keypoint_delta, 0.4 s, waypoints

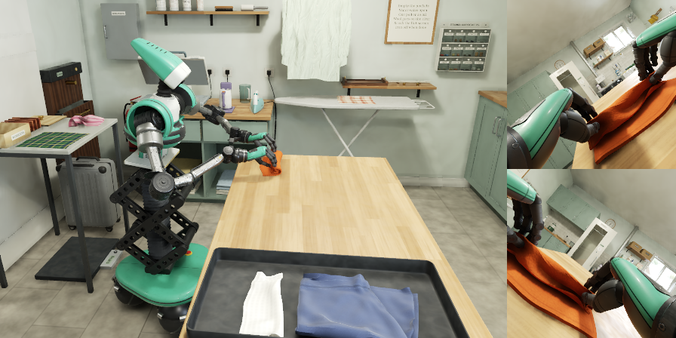R 89 685 1816, 71 69 12, 68 -72 13, 4, tips 17 32 125, 22 53 126, 3 50 127, -13 48 122, -28 49 109. L 92 684 1985, 67 68 -30, -62 73 28, 6, tips 15 -35 124, 20 -58 126, 3 -55 127, -13 -48 122, -27 -50 109. Base. Camera 879, 0 37 93, 100 0 0

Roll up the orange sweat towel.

R479502501502498501496505500t499516495i499489496m501492496r500500500l500500500 L482500501502498499494508503t501487496i500510497m501508496r500501500l500500500 B500500500
